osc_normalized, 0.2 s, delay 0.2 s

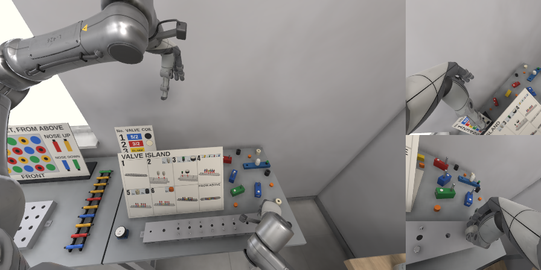R 433 -168 59, 1 0 -100, 94 -33 1, 15, tips 16 33 134, 27 61 136, 7 67 136, -11 46 60. L 571 187 539, 0 0 -100, -100 0 0, 104, tips 9 10 133, 25 -112 135, 6 -113 135, -11 -113 131. Base. Head 11 43. Camera 138 18 768, 72 13 -69, 18 -98 0

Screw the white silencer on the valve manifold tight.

[0.004, 0.001, 0.013, 0.000, 0.000, 0.000, 0.66, -0.001, -0.007, -0.005, 0.003, 0.006, -0.002, -0.002, 0.009, -0.004, 0.000, 0.000, 0.000, 0.000, -0.003, 0.000, 0.000, 0.000, 0.000, -1.00, 0.000, 0.000, 0.000, 0.000, 0.000, 0.000, 0.000, 0.000, 0.000, 0.000, 0.000, 0.000, 0.000, 0.000, 0.000, 0.000, 0.000]
